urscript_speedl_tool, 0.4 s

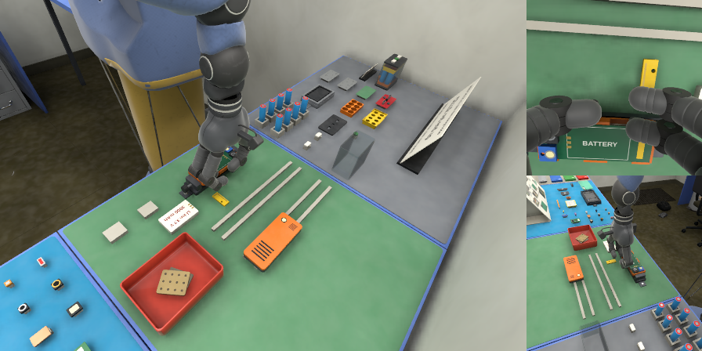R -48 481 426, -2 100 -1, -65 -2 -76, 22, tips 0 -23 159, 15 22 160, -15 22 160. Camera 1325, 6 75 66, 100 -8 0

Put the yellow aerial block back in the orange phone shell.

speedl(in_tool([0.045, 0.079, 0.069, -0.01, 0.02, 0.02]), a=5)
rq_move(219)
set_thumb([0.000, 0.000, 0.000])
set_index([0.000, 0.000, 0.000])
set_middle([0.000, 0.000, 0.000])
